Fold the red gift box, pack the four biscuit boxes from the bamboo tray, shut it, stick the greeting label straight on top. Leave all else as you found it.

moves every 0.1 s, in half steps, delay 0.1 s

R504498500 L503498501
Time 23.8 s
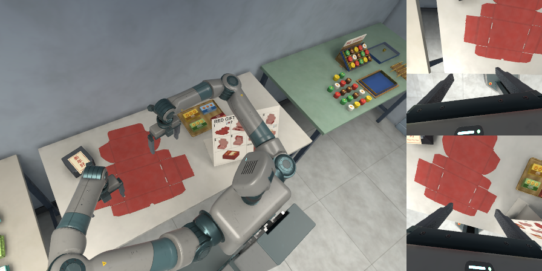C556 R489790426500600500575500566128e558733474 L437793350500600500575500566128e444699269

R504494498 L504494498
R502482499e497486499 L504482498e497484504
R502466499e497470499 L504464498e497466504
R502446499e497452499 L503446501e498448505
R504436500e499444498 L504434500e500444504
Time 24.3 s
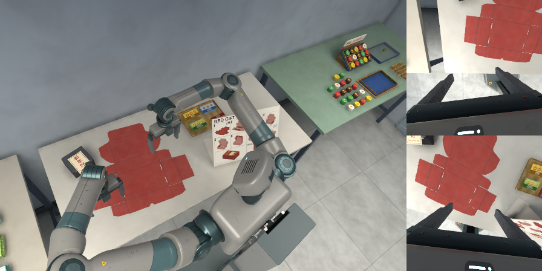C556 R489788426500600500575500566128e558730474 L437790349500600500575500566128e444697269

R504434500e499442498 L504434500e502444504
R504438500e499446498 L504438500e500446504
R504446500e497450499 L503446501e498448505
R503450501e497454499 L502450499e497450506
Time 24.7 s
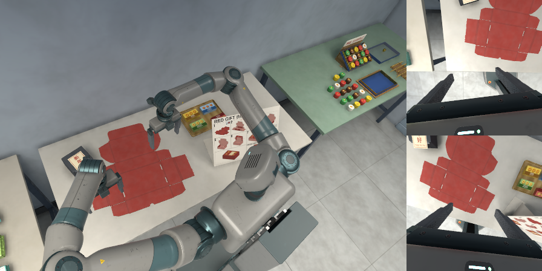C556 R489777426500600500575500566128e558720474 L437780350500600500575500566128e444687268

R503448501e497452499 L502448499e496450505
R502446499e497450499 L504446498e497448504
R504446498e497450499 L504446500e497448506
R504458498e498456501 L504456500e495450507
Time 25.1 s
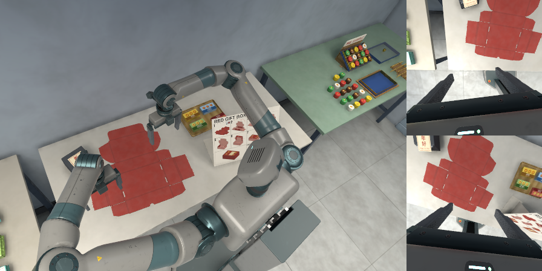C556 R489769426500600500575500566128e558712474 L437771350500600500575500566128e444678268

R504474500 Le493466508
L503488501
hold
hold
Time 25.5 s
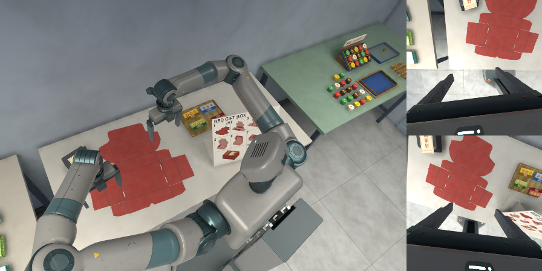C556 R489763426500600500575500566128e558706474 L437766350500600500575500566128e444672269

hold
hold
hold
B499504498
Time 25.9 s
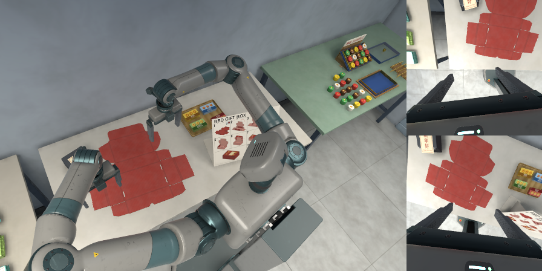C556 R489763426500600500575500566128e558706474 L437766350500600500575500566128e444672269

B496511494
B493522489
B490532484
B488541480
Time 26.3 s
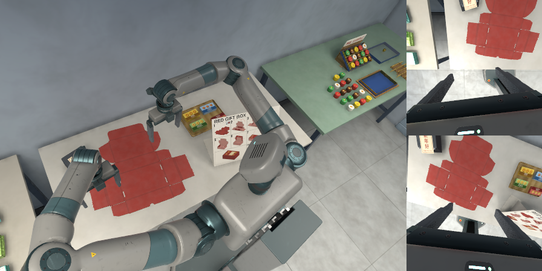C556 R489764424500600500576500565128e558706471 L435765349500600500576500565128e441672267

L498500492 B485549476
B484556473
B482561469
B482564468
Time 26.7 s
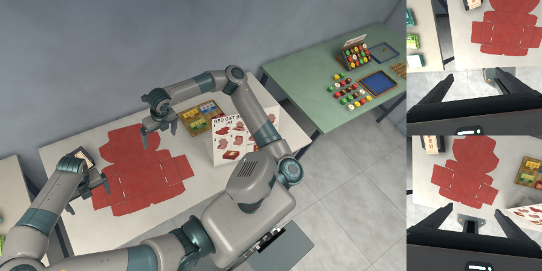C556 R483763411500600500581500559128e555706450 L424765340500600500581500559128e421672257

B481565467
B481566467
B481564468
B482561469
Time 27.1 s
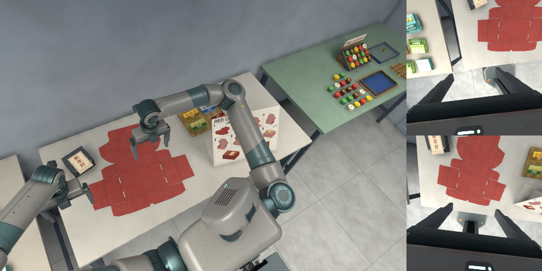C556 R476763398500600500585500552128e552706434 L411766332500600500585500552128e405672252

B484556472
B485550475
B487542479
B490533483
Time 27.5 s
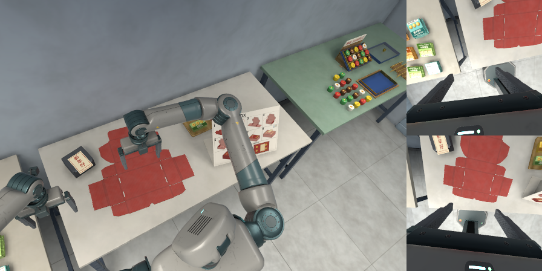C556 R467763385500600500590500544128e547706413 L397766325500600500590500544128e382671245

B493524488
B496514493
hold
hold
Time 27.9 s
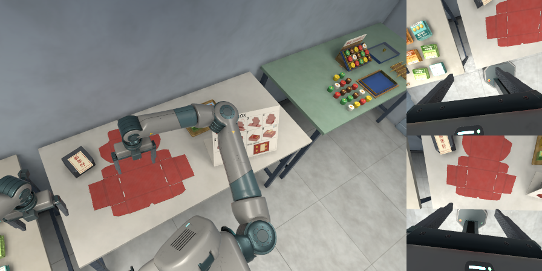C556 R464763381500600500591500542128e545706408 L392766323500600500591500541128e376671244

hold
hold
hold
hold
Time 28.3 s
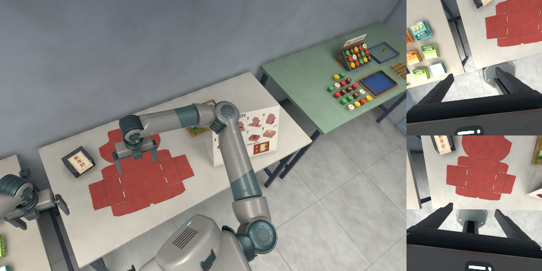C556 R465763381500600500591500542128e544706408 L393765324500600500591500541128e376672244

hold
hold
hold
R504498498
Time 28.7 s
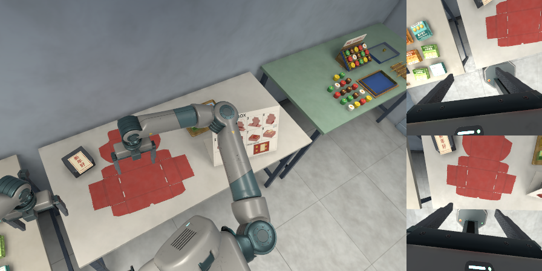C556 R464763381500600500591500542128e544706408 L392766323500600500591500541128e376672244

R501500493498502501500
R500500487494504501500
R499504478488508504500e504506503
R501504468482514505500e508502502
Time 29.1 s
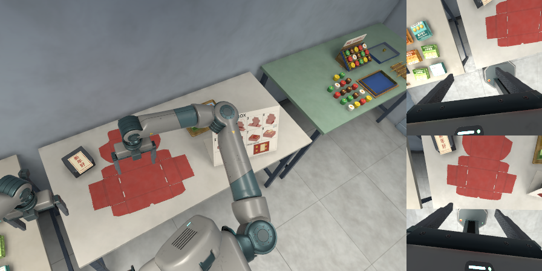C556 R464764380500600498591501540128e544706408 L393766323500600500591500541128e376672244

R500506457478520505500e511502503
R497504445471526505500e512508505
R493502436464530506500e514508506
R491498428457536505500e520510507
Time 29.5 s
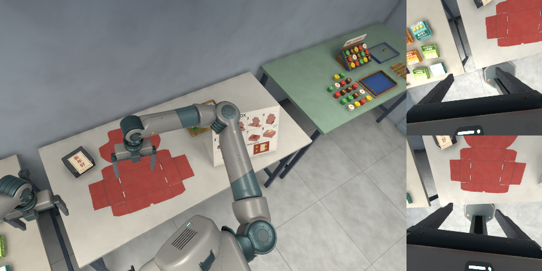C556 R463765374497599487595507531128e546706408 L393765323500600500591500541128e376672244

R487492421452542503500e523512508
R484482415445548500500e525514509
R480472413439556497500e528518510
R475458416433562493500e531520511
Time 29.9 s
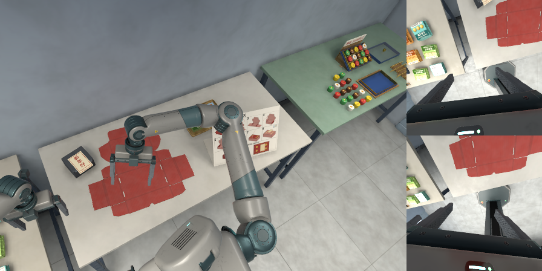C556 R461764361490592463599513505128e550707410 L393765323500600500591500541128e376672244

R466446421426568490500e535518511
R458432432422572485500e538522511
R452422449416578479500e537520510
R444414469410582472500e540524510
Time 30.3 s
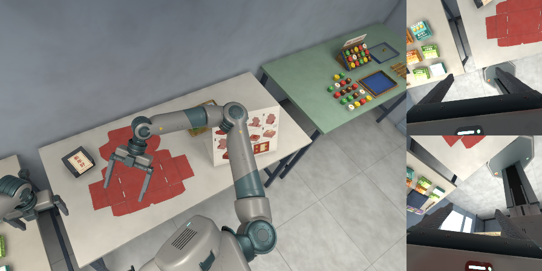C556 R455756347475573436593501464128e555709411 L393765323500600500591500541128e376672244

R438412495404584465500e541522509
R432412521399586461500e541528509
R428420552395588457500e543526508
R429432584390590452500e545526508
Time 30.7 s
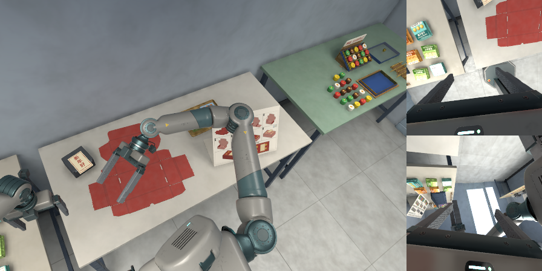C556 R445742345450541424563456436128e562712413 L393765323500600500591500541128e376672244

R434450613387590450500e551522506
R444474640383590447500
R457504660380590446500
R474536675379592445500
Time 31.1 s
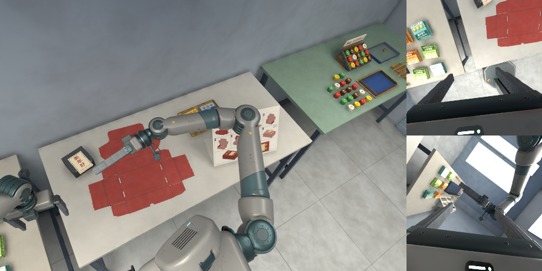C556 R433733361421515440512408462128e570715414 L393766323500600500591500541128e376672244

R494568683379592445500
R518598681382592446500
R544624674383592447500
R571646657387590450500
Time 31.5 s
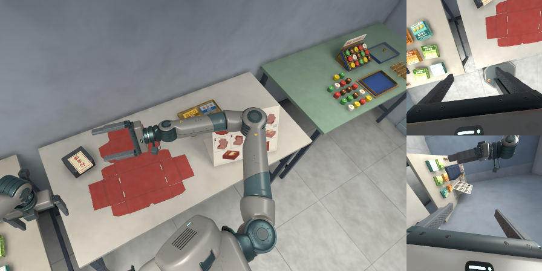C556 R430744395403518484477413544128e580719414 L393765323500600500591500541128e376672244

R596662635391590450500
R615672608397590449500
R632672581403588450500
R646668555410586451500
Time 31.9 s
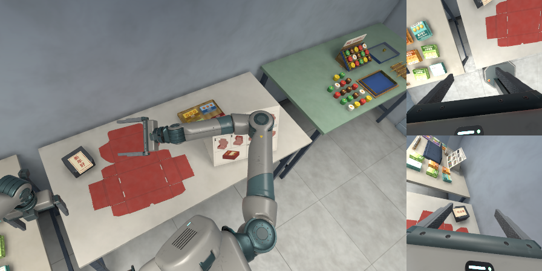C556 R443768416410542511492458591128e587722414 L393765323500600500591500541128e376672244

R654660528417582452500
R658646506424578452500e529504495
R658630485431574453500
R654610469439568454500
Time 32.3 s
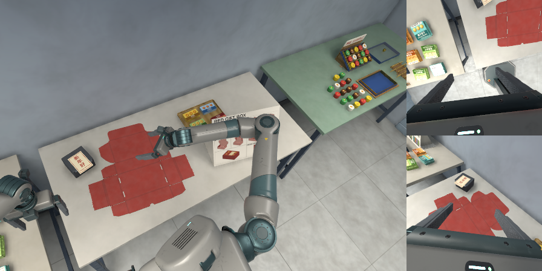C556 R467796424435573520534504594128e594725413 L393765323500600500591500541128e376672244

R645594458446562454500
R635576452452554458500
R623560450459548461500
R608546451465542464500
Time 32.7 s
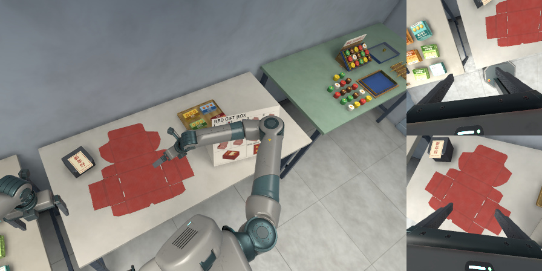C556 R492814418463592512570519569128e599726412 L393766323500600500591500541128e376671244

R593534454470534471500
R574524460477528474500
R559516466482520480500
R540510474487514484500
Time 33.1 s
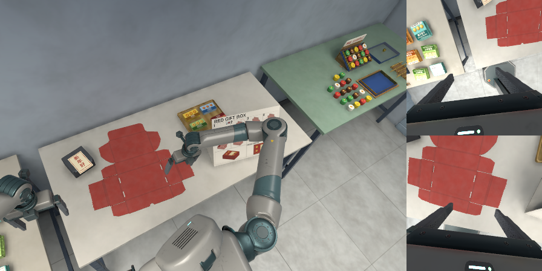C556 R511821410484599499587515546128e602727411 L393765323500600500591500541128e376671244

R525506484493508490500
R511502492495504496500
R505500497
hold
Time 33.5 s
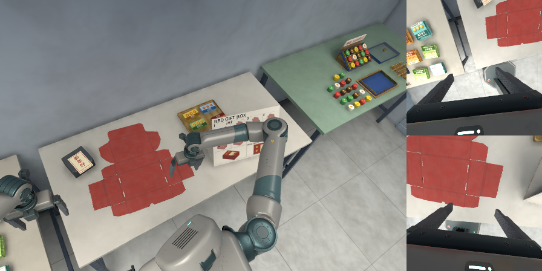C556 R515822407489599495590512541128e602727411 L393765323500600500591500541128e376671244

hold
hold
hold
R503496496
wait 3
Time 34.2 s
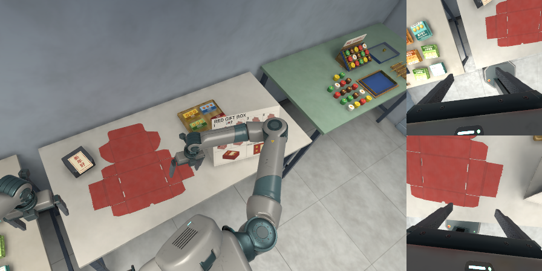C556 R515822407489599495590512541128e603727411 L393765323500600500591500541128e376671244

hold
L501498497
L498498496500498500500
L494500494502496499500
L490502490502494499500
L483502486504492498500
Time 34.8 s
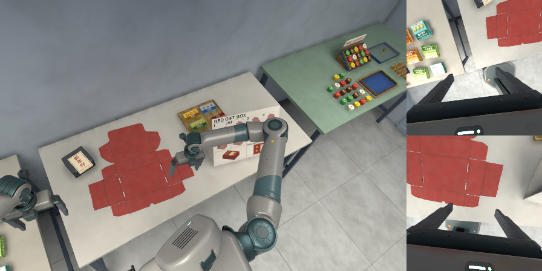C556 R515822407489599495590512541128e603727411 L392765323500600500591500542128e376672244

L480504484504490498500
L474506482505486497500
L472510478505484497500e495528462
L469514476507482496500e495534457
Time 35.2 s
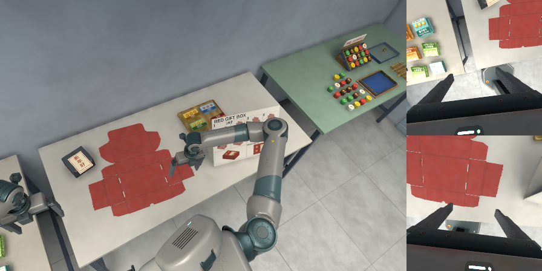C556 R515822407489599495590512541128e603727411 L389766321502600502588497547128e374676238

R502498499 L468518474507482496500
L467522472506480494500
L469528471505480493500
L471536472506480490500
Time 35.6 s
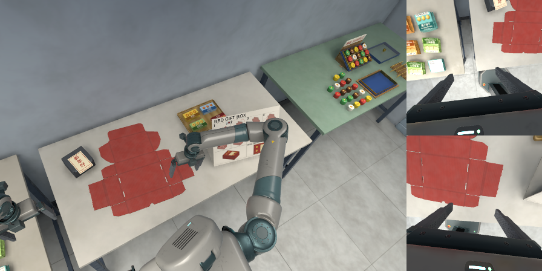C556 R515822407489599495590512541128e603727411 L382770316505600507581492558128e372685227

L475542475508480489500
L481548478508480489500
L488554482507480487500e485580465
L494560489506482486500e483590473
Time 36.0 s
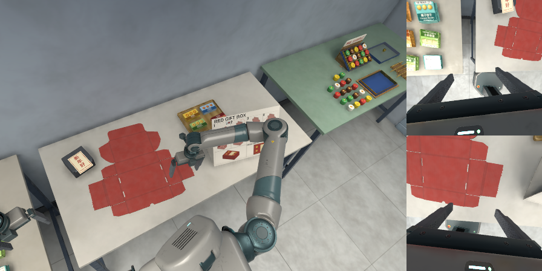C556 R515822407489599495590512541128e603727411 L378777313510599512574485565128e371695221

L504566498506484486500e481600481
L510570506505486484500e480604493
L519572515505488484500e480612504
L528574523505490484500e480616513
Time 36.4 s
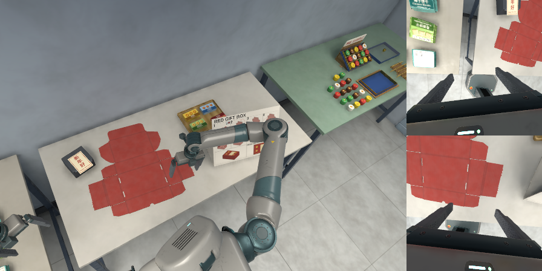C556 R515822407489599495590512541128e603727411 L378788312517597517566476572128e368710216

L539574534503494485500
L549572544503498485500
L555570552501502486500e480612552
L564566559501504486500e484606568
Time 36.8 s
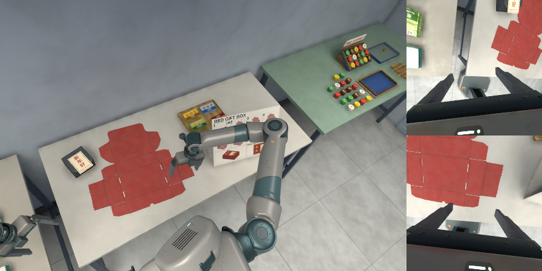C556 R515822407489599495590512541128e603727411 L383801318526594520559468574128e365729219

L570560567501508488500e485594577
L579558575501510490500e486588592
L579548575501512493500e489572597
L579540575501514497500e492560602
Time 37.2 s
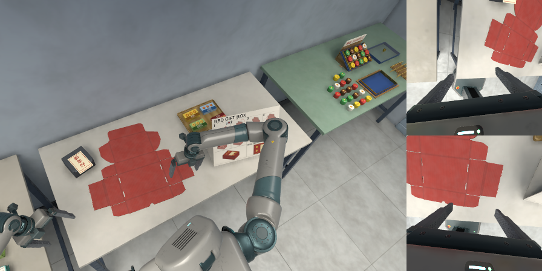C556 R515822407489599495590512541128e603727411 L394812328534592519559463571128e362745231

L580534573499516498500e495548612
L579528571499518503500e497538613
L576524568498518505500e500526618
L572518566499518507500e503516614
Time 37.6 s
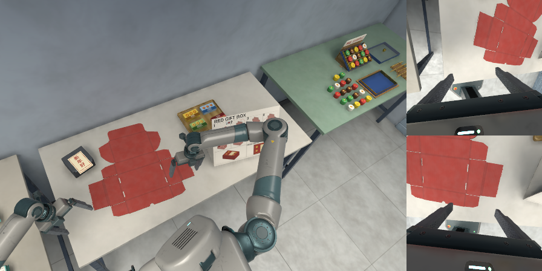C556 R515822407489599495590512541128e603727411 L408819343537592515566463565128e361755253

L567514561499518510500e504504614
L563510557499518512500e509496613
L555508552500518513500e512492607
L548504547499518514500e513484600
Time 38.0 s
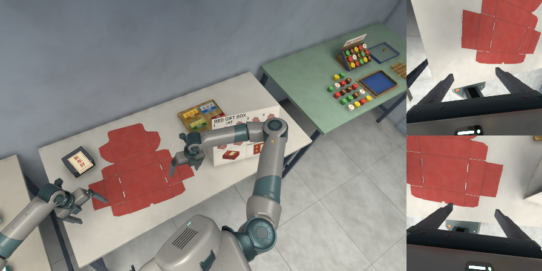C556 R515822407489599495590512541128e603727411 L418822353534594510574467559128e361755267

L541502542500516516500e515478594
L534500538500516516500e516474589
L530500534500514516500e516470580
L524496532501514515500e517468573
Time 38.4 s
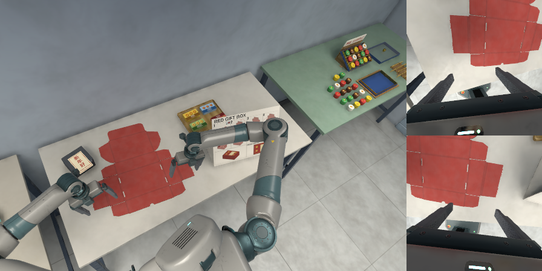C556 R515822407489599495590512541128e603727411 L425823361526596507582474551128e363752284

L520496528501512515500e517470566
L515496524501510515500e515470558
L512496518500508513500e515476549
L509496516501506511500e512476539
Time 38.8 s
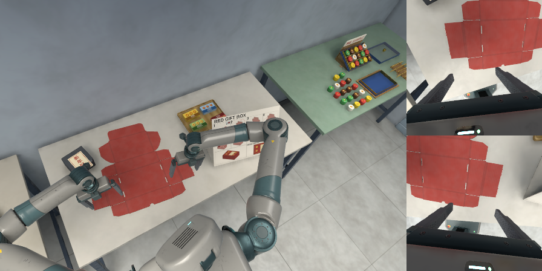C556 R515822407489599495590512541128e603727411 L429823366517598505588483544128e366746297

L506494511500506509500
L504496507501504506500
L502496504
L501498502
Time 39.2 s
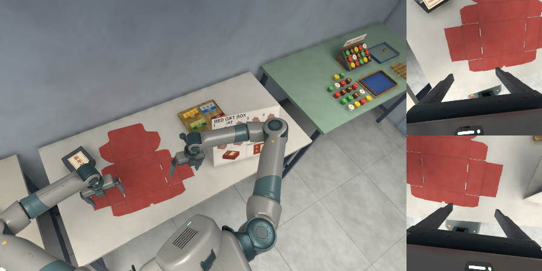C556 R515822407489599495590512541128e603727411 L430822369512599505590487541128e368743301

L502498499501500502500
hold
hold
hold
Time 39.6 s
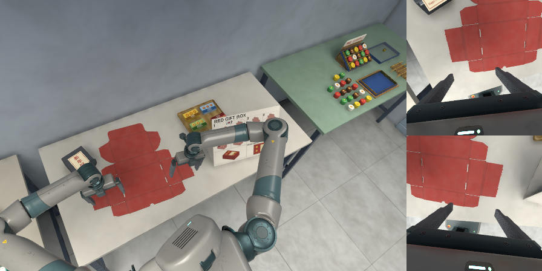C556 R515822407489599495590512541128e603727411 L430822369511599505590488541128e368743301

hold
hold
L501498497
hold
L501496497
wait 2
L501498497
